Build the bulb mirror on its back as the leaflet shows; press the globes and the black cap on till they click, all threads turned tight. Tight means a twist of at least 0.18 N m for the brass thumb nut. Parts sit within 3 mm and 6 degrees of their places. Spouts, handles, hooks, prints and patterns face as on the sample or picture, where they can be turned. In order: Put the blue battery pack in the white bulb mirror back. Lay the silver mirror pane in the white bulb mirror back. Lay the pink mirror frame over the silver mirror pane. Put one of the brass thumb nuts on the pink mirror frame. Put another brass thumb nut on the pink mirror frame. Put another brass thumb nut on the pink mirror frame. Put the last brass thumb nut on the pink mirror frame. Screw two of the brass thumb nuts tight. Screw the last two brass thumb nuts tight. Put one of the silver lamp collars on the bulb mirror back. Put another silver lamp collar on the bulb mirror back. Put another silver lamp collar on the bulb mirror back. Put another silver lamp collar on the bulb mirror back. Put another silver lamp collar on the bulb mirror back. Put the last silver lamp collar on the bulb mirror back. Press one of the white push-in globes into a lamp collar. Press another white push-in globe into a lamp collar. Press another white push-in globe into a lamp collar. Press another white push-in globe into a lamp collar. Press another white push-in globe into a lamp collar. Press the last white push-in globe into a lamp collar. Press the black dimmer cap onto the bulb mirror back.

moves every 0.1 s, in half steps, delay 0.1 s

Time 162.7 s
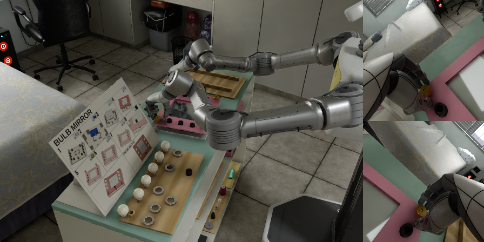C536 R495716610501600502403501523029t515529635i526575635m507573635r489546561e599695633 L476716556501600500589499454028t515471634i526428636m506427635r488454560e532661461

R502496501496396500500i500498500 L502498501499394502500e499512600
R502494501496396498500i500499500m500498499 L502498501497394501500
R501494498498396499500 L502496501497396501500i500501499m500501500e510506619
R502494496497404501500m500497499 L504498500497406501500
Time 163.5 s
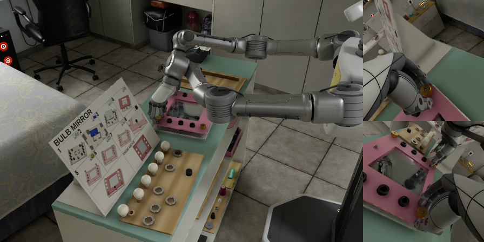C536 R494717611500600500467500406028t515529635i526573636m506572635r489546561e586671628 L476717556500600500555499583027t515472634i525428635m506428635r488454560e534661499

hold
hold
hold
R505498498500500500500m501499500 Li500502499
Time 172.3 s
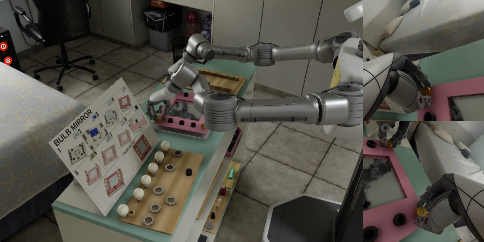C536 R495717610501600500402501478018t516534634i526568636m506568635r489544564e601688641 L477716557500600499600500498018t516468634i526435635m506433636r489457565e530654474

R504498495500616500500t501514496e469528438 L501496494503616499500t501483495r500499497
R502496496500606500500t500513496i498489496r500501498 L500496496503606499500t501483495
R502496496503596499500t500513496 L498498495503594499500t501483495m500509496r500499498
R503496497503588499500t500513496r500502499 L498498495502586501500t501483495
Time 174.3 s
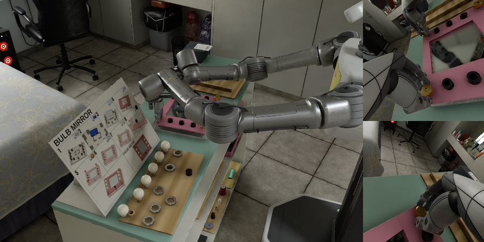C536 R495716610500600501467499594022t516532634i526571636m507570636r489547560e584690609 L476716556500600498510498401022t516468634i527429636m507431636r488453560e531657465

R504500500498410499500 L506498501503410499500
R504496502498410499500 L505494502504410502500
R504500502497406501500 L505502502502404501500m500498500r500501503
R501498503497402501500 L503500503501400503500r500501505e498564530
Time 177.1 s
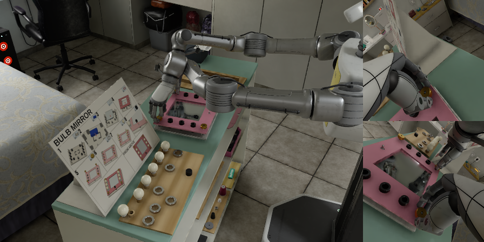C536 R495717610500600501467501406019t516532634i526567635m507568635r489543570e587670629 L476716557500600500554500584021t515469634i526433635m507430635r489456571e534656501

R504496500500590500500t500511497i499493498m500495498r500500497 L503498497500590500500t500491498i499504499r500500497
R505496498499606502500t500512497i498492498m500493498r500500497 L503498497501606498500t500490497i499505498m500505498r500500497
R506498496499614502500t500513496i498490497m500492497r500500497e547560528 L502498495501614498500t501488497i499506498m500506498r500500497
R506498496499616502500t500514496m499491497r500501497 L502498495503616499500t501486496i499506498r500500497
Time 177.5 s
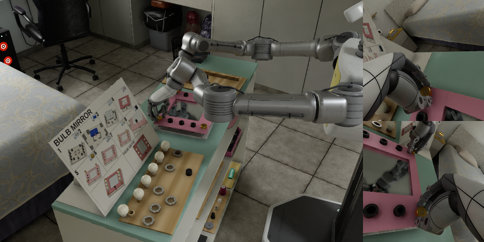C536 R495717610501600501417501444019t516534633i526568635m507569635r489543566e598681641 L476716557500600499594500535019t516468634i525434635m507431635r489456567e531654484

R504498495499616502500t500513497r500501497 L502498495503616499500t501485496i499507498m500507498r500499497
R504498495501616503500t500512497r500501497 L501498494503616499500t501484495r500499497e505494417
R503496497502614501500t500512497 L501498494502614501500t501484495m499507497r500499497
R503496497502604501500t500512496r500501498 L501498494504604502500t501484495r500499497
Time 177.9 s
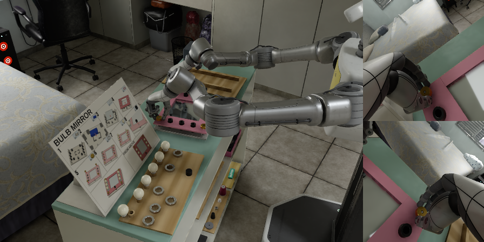C536 R495717610501600499401501514018t516534634i526568635m506569635r489544563e600691639 L477716557501600499593499463018t516467634i525434635m507432635r489456564e531652464

R503498497502592501500t500512496m500490496 L498498495503592499500t501485496
R504496500503588499500t500512496r500502499 L498496495501586498500t500485496r500499498
R504496500501586498500t500512496 L497496497502582501500t500485496r500499499
R505498498501584498500t499512496 L496496498502582501500t500485496
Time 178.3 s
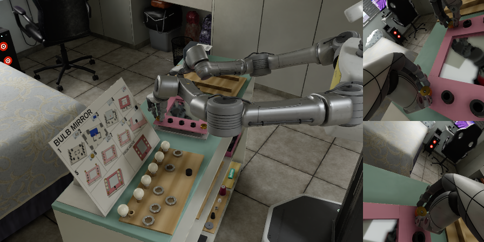C536 R495717610500600499438500579018t516534634i526568636m506569635r489546561e592693624 L477716556500600499541499409018t516467634i526433635m506432635r489454560e532648459

R503496497503590499500t499512496 L496496498500590500500t500485496e495582566
R503496499501602498500t499512496 L496496498501602498500t500485496i498509497
R505496498501586498500t499513496m500491497 L501500498502588496500t500485495i498510497
R506496496503546499500t499514496m500492497 L504498500501548498500t499487496
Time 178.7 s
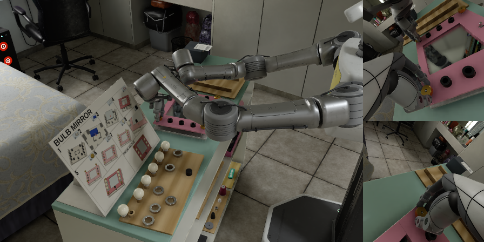C536 R495717610499600499500501600018t516533634i526567635m506568635r489547561e582686605 L476716556500600500476500403017t516466634i526431636m506433634r489454560e531659470

R506496496503514499500t499514496 Lt499487496
R506496496501502498500t499514496 Lt499486496
Rt499513496 Lt499489497i498509497m501505499
Rt499513496 Lt499487496i498510497m501505498
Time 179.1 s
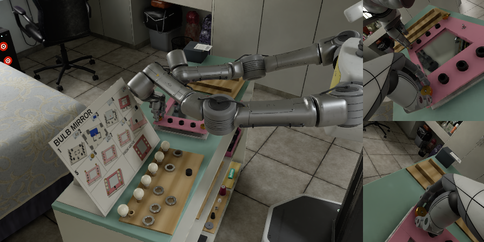C536 R495717610500600500512500599018t516533634i526567635m506568635r489547561e579682598 L476716556500600500465500406018t516466634i526432636m506433634r489454560e531660478

R504498500500500500500t499513496 Lt499487496i498511497m501506498
Rt499514496 Lt499486496
Rt499514496 Lt499487496m500506498
Rt499514496i498491497 Lt499487496
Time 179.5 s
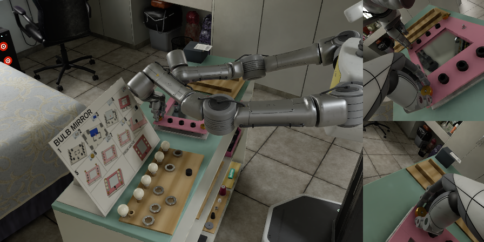C536 R495717610500600500512500599018t516533634i526567635m506568635r489547561e579682598 L476716556500600500465500406018t516466634i526432636m507432635r489454560e531660478

R505496498t499509497i499495498m500495498 Lt499492498i499507498m500504499
R506496496500496500500t500501500i500499500m500499500 L503498497500496500500t500499500i500501500m500501500
R506496496500478500500t500499500i500501500m500501500 L503498497500480500500t500501500i500499500m500499500
R506496496500442500500 L503498497499442502500
R505498498500414500500t500499500m500500499 L503498497499412502500t500501500i499499500m500499500
R505498498500406500500t500498500i500500499m500500499e545540595 L505498498502404501500t500501500m500499500
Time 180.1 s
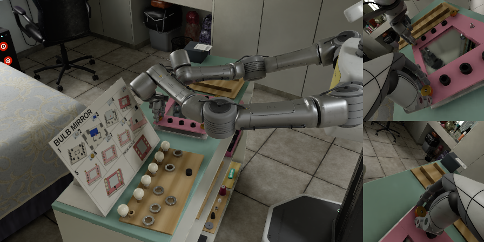C536 R495717610500600500493500600021t516532634i526570636m506570635r489547561e582687604 L476716556500600499483499402021t516467634i527429636m507430635r489454560e531659471

R504498500498408499500t500498500i500500499m500502499 L504498500502408501500t500503500i499498500m500498500
R504498502498408499500m500501500 L505498502502410501500i500498499m500498499e504506471
R504498502498406499500 L505498502502406501500
R504498502498404499500i499499500 L505500502504402502500m500500499
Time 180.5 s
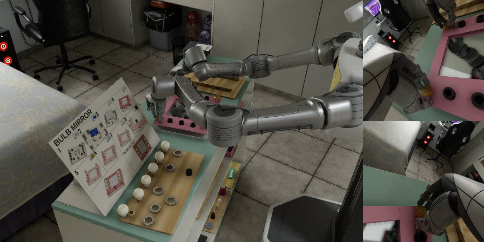C536 R495717610500600501439500579025t515531634i527571635m506572635r489547561e592693623 L476716556500600498540498408025t515469634i526428636m507429635r489454560e532656458

R504498502497400501500e541490569 L505498504501398503500m500500501r500502505
R503498503497398501500 L503498503501396503500t500501500r500503507
R503498503497398501500m500498499 L503496503499396502500i499501500r500503507
R501496503497398501500 L502500501499396502500r500501506
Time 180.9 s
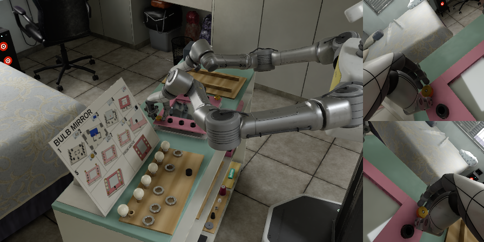C536 R496717610501600501401501511025t515530634i526570635m506573635r489547561e600692637 L476716556501600500594499465027t515470634i526426635m507428635r489456564e532661462

R501496503498398499500 L504498502497396501500r500500504e499508605
R501496503496398498500m500498499 L504498502497394501500
R501496503496400498500 L502496501497396501500r500500502e511502617
R499496502496406498500m500499500 L504498500497404501500r500500501
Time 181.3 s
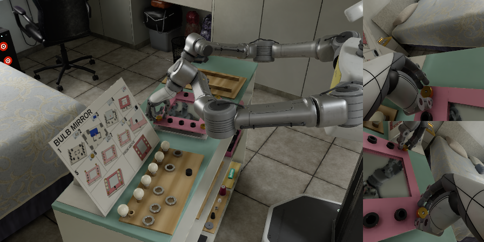C536 R496717610500600502420501441024t515530634i526570635m506571634r489547561e599682642 L476716556500600501593499538027t515471634i525427635m507428635r489457570e531664481

R500494500498414499500m500500501 L503498499497412501500e520484608
R502494496500428500500i500501500m500501501r500499501 L504500500498426499500e521468595
R504494495500458500500t500499500i500502500r500498505 L503494499497458501500
Rr500498506 L505494498
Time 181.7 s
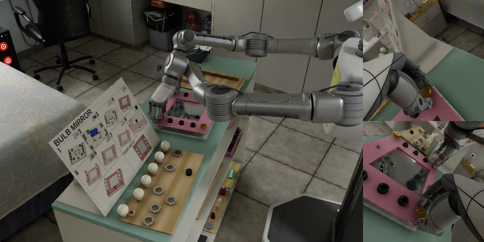C536 R495717611500600500469500405024t515530634i526570635m506571635r489546561e587670630 L476717557500600501553499585027t515471634i525427635m507428635r489457571e534661500

L503496497500498500500
Rm501501500r500499504
Rr500499504
Rr500499504
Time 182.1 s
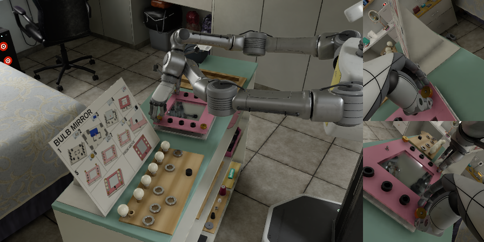C536 R495716610500600500475500403026t515529634i526572635m506572635r489544567e585668627 L476716556500600500547500588027t515471634i525427635m507428635r489457571e535660503

Rt500499500r500500503 Lm500501500
R505498498t500502500i500497500m500496500 Lt500497500i500504500m500504500
Rt500503500i500496500m500495500 Lt501496500i500505500m500505500e502490510
Ri500496500 L503498499500502500500i500505500m500505500
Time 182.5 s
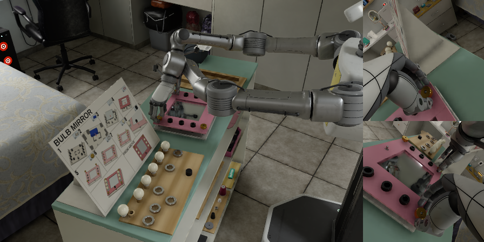C536 R495717610500600500475500403026t515529634i526572635m507572635r489543571e585668627 L476716556500600500547500588026t515471634i525428635m507429635r489457571e535660503

R505498498500502500500t500498500i500496500m500495500 Lt500501500i500505500m500505500e503488508
R505498498500504500500i500496500m499500500 L503498497500504500500t500499500i500501500m500502499
R505498498500506500500t500498500i500496500 L503498499500506500500t501493498i500503499m500504498r500500499
R504498500500510500500t500501500i499500500m500498499 L503498499500510500500t501485496i499505498m500506497r500500497
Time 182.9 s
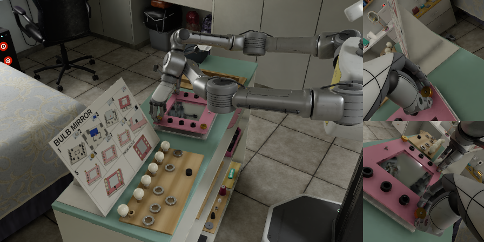C536 R495717610500600500473500404022t515529634i526567635m507568636r489544571e585668627 L476716556500600500549500587021t515470634i526433636m507433636r489457571e535657502

R504498500500516500500t500507499i499498499m500495499r500500499 L504498500500516500500t502482495i499507498m500507497
R504498500502542501500t501510498i499496498m500494498r500500497 L503498497500542500500t501483496i499507498r500500497e489490462
R506498501502576501500t500507499i500497499e558562566 L502496496500576500500t501485496i499508498m499508497r500500497
R507498499499600502500t500508498i500496499m500494498r500500497 L503496497500600500500t501488497i499506498m499507498r500500497
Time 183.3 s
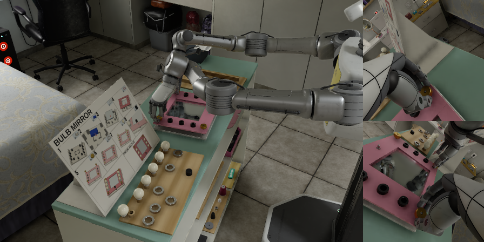C536 R495717610501600501459501409020t515531634i525566635m507567635r489544570e589672633 L476717557500600500562500579018t516468634i526433635m507433635r489457568e533656497

R505498498499612502500t500509498i499494498m500493497r500500497 L503498497502610501500t501486496m500507497r500500497
R506498496499614502500t500510498i499493498m500491497r500500497 L502498496503614499500t501484496i499507498m500508497r500499497
R506498496499616502500t500511497i498492498m500490496r500500497 L502496495503616499500t501484495r500499497
R504498495499616502500t500512496i498491497m500488495r500501497 L502498495503616499500t501484495r500499497
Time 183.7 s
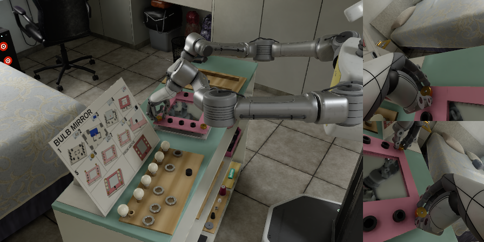C536 R495717610501600501407502462019t516533634i526567635m507568636r489544566e601684643 L476716557500600499599500515018t516468634i526433635m507433635r489457564e530654475

R503498497501616503500t500511496r500501497 L502498496502616501500t501484495i498508497e507486426
R503498497502610501500t500511497r500501497 L502498496502610501500t501484495r500499498
R505498498502598501500t500511497m499488495 L502498496503598499500t501484495m500509496
R505496498503590499500t500511497r500501498 L500498496501590498500t501485495r500498499
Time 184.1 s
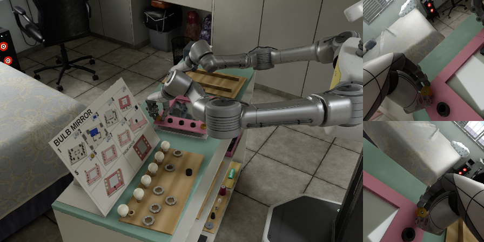C536 R495717610500600499409501542018t516533633i526567635m507568636r489545563e598691634 L476717556500600499578499438018t516467634i526433635m507433636r489455561e532650459

R505496498503586499500t500511497 L500496496500584500500t501485495
R505498498503584499500t500511497r499501499 L499496497502582501500t501485495e496534529
R506496496503586499500t500512497 L499496497501584498500t501485496e496572547
R503496497501596498500t500512497 L499496497501596498500t501485496e494580587
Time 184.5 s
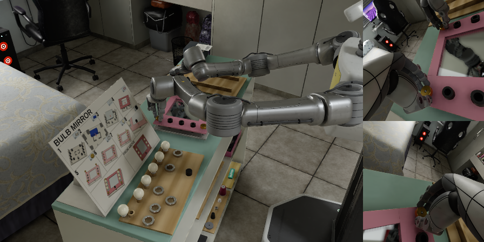C536 R495717610499600499450500587018t516533633i526567635m507568636r489546561e589691619 L476717556499600499528499404018t516467634i526432635m507433635r489454560e531650460

R503498497501600498500t500512496r500501500 L501496498501600498500t501485496i498510497
R506496496503568499500t500512496i499493498 L504498500501570498500t501486496i498511497
R507496494503528499500t500513496 Lt501487496
Rt500512497 L505496498t501486496
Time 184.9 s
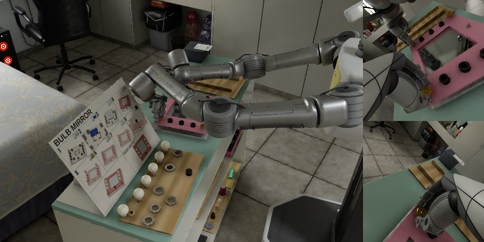C536 R495717610500600500510500600018t516533633i525566635m507568635r489547560e579682600 L476717556500600500467500406018t516466634i526431635m507433635r489453560e531660477

Rt500512497 L505496498500500500500t501486496
Rt500512497 Lt501486496
R504496500500500500500t500512497 Lt501486496m500508497
Rt500511497m499488495 Lt501486496
Rt500512497 Lt501486496
Rt500513496 Lt501486496
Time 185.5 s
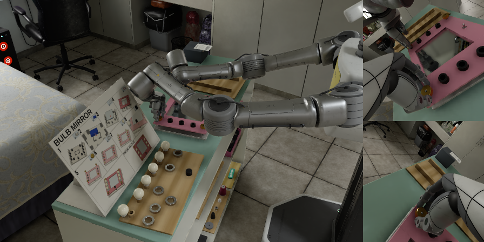C536 R495717610500600500512500599018t516532634i526566635m506567636r489547560e579681599 L476716556500600500465500406018t516466634i526432636m507433636r489453560e531660478

R504496500t500513496 Lt501486496
Rt500513496 Lt501486496
Rt500513496 Lt501486496
Rt500513496 Lt500486496
Rt500512496m500490495 Lt500487496
R505496498500498500500t500506499i499497499m500495498 L503496497500498500500t500494499i499505499m500504499
R507496494500494500500t500500501i500501500m500500501 L505496498500496500500t500501500i500499500m500500501
R507496494500470500500t500499500m500501500 L503498497500470500500m500499500
R506498496500432500500 L503498497498430499500i500499500
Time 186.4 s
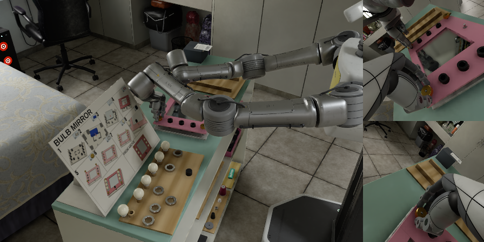C536 R495717610500600500510500599020t516532634i526567635m507568636r489547560e579682599 L476716556500600500466500406019t516467634i526431636m507432636r489453560e531660477

R505498498500408500500t500498500i500499500m500500499 L503498497500408500500t500500499m500499499
R505498498500406500500t500498500i500500499m500500499e548534594 L505498498502406501500t500502500i500499500m500499499e505476430
R503498499498410499500i499500499m500502499 L506498501502408501500t500503500i499498499m500498499e506490452
R504500502498408499500 L505498502502408501500i499498499m500498499e504516476
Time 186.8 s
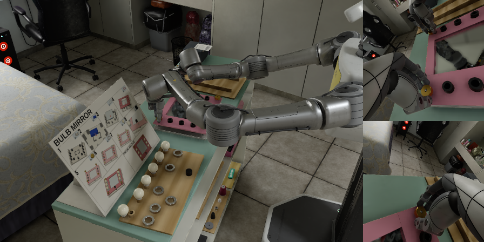C536 R495716610500600501456499590024t515530634i526570636m506570636r489547560e588691616 L476716556500600499521499402023t516468633i526428636m507430636r489453560e532657461

R504498502497406501500 L504500502502404501500
R504498502497402501500t500501500 L503498503501400503500
R504498502498400499500 L503498503501398503500m500499500r500502505
R503496503498398499500m500499500e529472557 L503498503501396503500t500501500i500501500
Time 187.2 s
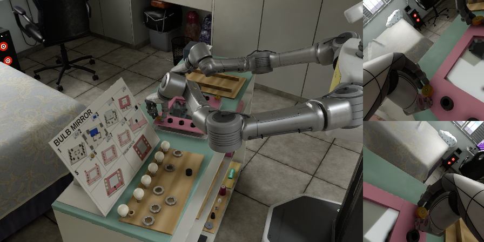C536 R496717609501600501409500541025t515530634i525570635m506572635r489547560e597693633 L476716556501600499578499438027t515470634i525426635m507428635r489453560e532660458

R503496503497398501500 L501498503499394502500r500501506
R502496505496398500500m500498500 L501498503499394502500r500501506
R501498503496398498500m500499500 L504498502497396501500r500501505e500504607
R499496502498398499500 L502496501497396501500r500501504
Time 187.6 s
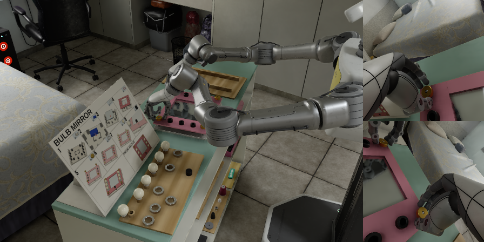C536 R496717610500600502403501478024t515530634i525570635m506572635r489547560e601686643 L476716556501600501600499498027t515471634i525427635m507427635r489455566e531665472

R500494500497400501500 L502494501497398501500
R500496500496408498500t500499500i500502500m500502500r500498503 L504500500497404501500e518500616
R500496500499416497500r500498505 L504500500497414501500e518470607
R502494496498436499500r500499505 L503496499497436501500e517464584
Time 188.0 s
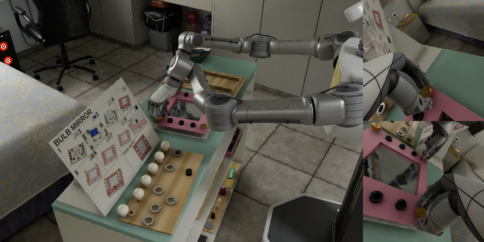C536 R495717611500600501448501414024t515530634i525570635m506571635r489546561e593675637 L476717556500600501571499571028t515471634i525427635m507427635r489456571e533665493

R505494494498468499500i500501500r500499505 L503494497498468499500
Rt500499500r500499504 L503494497498490499500
Rr501499504
hold
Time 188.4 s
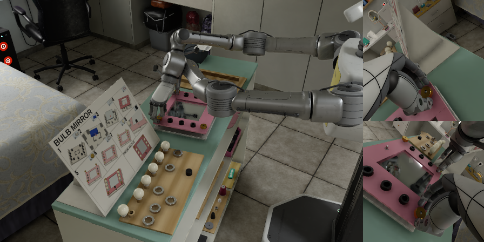C536 R495717610500600500475499403027t515529634i525572635m506573635r489544568e585668627 L476716556500600500547500588028t515471634i525427635m507427635r489456571e535661503

Rt500502501i500498501m500497500r500499503 L503500499t500498500i500502500m500503500
R505498498t501503501i500497501m500495500 Lt500497500i500504500m500505500e503492508
Rt501504500i500496500 L503498499502502501500
R505496498500502500500t500501500i500494500m500495500 Lt500500501i500504500m500505500e500486504
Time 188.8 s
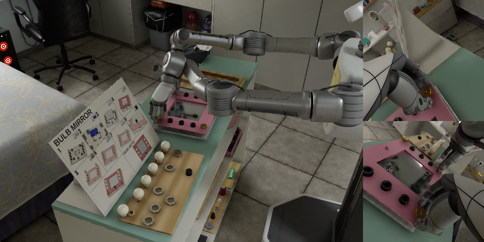C536 R495717610500600500475500403025t515530635i525571636m506571635r489543571e585668627 L476717556500600499547500588025t515470634i525429635m507429635r489456571e535660503

R505496498500504500500i500494500m500495500 L503498497500504500500t500502500i500504500m499500500
R505498498500504500500i500499500m500495500 L503498497500506500500i500504500
R505498498502508501500t501505499i500497499m500499499 L503498499500508500500t500499500i501500500m500501500
R504498500502514501500t501512497i499495498m500497498r500501498 L503498499500514500500t501492499i500502499m500504499r500500499
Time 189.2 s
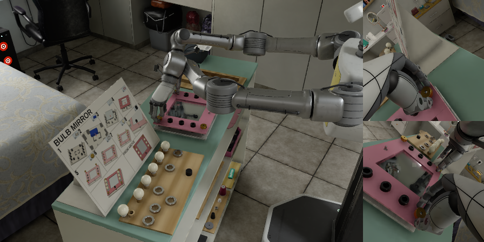C536 R495717610500600500473500404021t515530635i526567636m506566636r489543572e585668628 L476716556500600500550500587023t515471634i526433636m506431635r489456571e534658501

R504498500500538500500t502515496i499493498m500496497r500500497 L504498500500536500500t501489498i499503499m500506498r500500497
R504498500500570500500t501514497m500494498r500500497 L503498497500570500500t501491498
R507496499499596502500t501515496i499491497m500493497r500500497 L503498497500596500500t501490498i499505499m500506498r500500497e483486402
R506498496499610502500t501516496i498490497m500492497r500500497 L503498497500608500500t501488497i499506498r500500497
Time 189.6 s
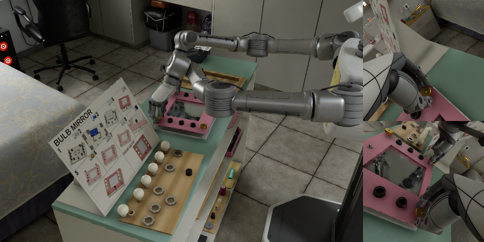C536 R495717611501600501447501415018t516532634i526567636m506566635r489543569e592674637 L476716557500600500571500570019t516468634i525433635m507433635r489456569e532657493

R506498496499614502500t501516495i498489496m500491496r500500497e541554521 L502496496501614498500t501487496m500507497r500500497
R505496494499614502500t501516495r500501497 L502498495503616499500t501485496i499507498m500508497r500500497e498500394
R505498494501614503500t501516495r500501497 L502498495503616499500t501484495r500499497
R503498493501616503500t501516495r500501497 L502496495503616499500t501484496i499507498r500499497
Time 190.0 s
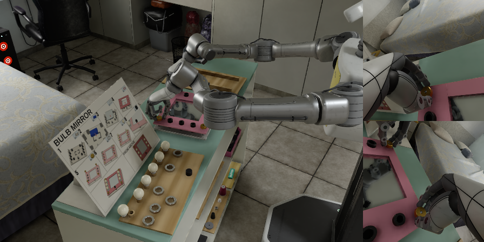C536 R495717611501600500405501469018t516533634i526567636m507567635r489543566e602685644 L476716557500600499600500508019t516468634i525433635m507433635r489456566e530653471

R503496493501612503500t501516495r500501497 L502496496503612499500t500485496r500499497e505482445
R502496495502600501500t501516495 L500498496503600499500t500486495m499509496
R502496495503590499500t501516495r500501498 L500498496503590499500t500486495r500499498
R502496495501586498500t501516495r500501499 L500498496503584499500t500486495
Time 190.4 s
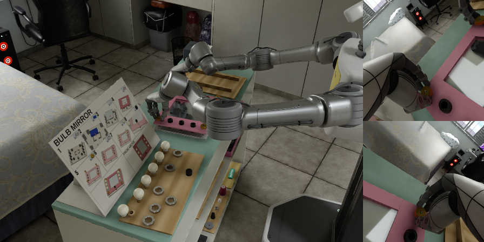C536 R496717611500600499416500554018t516533634i526567636m507567635r489545562e596691633 L477717556500600498569499427018t516467634i526433635m507432635r489455562e532650459

R501496494500586500500t501516495r500501499 L497496497502584501500t500486496r500498499
R500496496503588499500t501516495 L499496497500586500500t500486496i498508497e495550546
R500496496503596499500t501516495e443456393 L499496497501596498500t500486496m500508497e493568583
R500496496501602498500t501516495 L499496497499602497500t500486496
